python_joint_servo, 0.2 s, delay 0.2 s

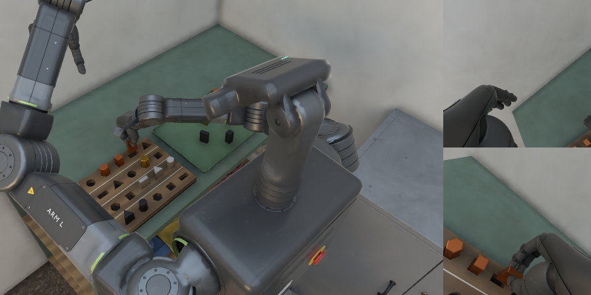R joints 58 22 -66 88 30 -76 55, 559 -65 87, 0 0 -100, 100 7 0, 7, tips 15 37 123, 23 58 125, 6 58 125, -10 43 56, -22 42 51. L joints 97 10 -52 73 50 -107 46, 566 51 454, 0 0 -100, -100 0 0, 96, tips 15 12 123, 21 -106 124, 4 -106 125, -13 -107 122, -28 -104 102. Torso joints 369. Base. Camera -172 323 992, 44 -49 -75, -69 -72 7
right.servo_j([1.011, 0.390, -1.154, 1.540, 0.522, -1.328, 0.958])
right.gripper.move(0.007)
right.move_thumb(0.015, 0.037, 0.123)
right.move_index(0.023, 0.058, 0.125)
right.move_middle(0.006, 0.058, 0.125)
right.move_ring(-0.010, 0.043, 0.056)
right.move_little(-0.022, 0.042, 0.051)
left.servo_j([1.687, 0.178, -0.901, 1.272, 0.871, -1.870, 0.801])
left.gripper.move(0.096)
left.move_thumb(0.015, 0.012, 0.123)
left.move_index(0.021, -0.106, 0.124)
left.move_middle(0.004, -0.106, 0.125)
left.move_ring(-0.013, -0.107, 0.122)
left.move_little(-0.028, -0.104, 0.102)
torso.move(0.369)
base.move(0.000, 0.000, 0.000)

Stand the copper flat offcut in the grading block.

right.servo_j([0.972, 0.383, -1.166, 1.505, 0.486, -1.276, 0.963])
right.gripper.move(0.000)
right.move_thumb(0.017, 0.056, 0.115)
right.move_index(0.021, 0.047, 0.121)
right.move_middle(0.006, 0.049, 0.121)
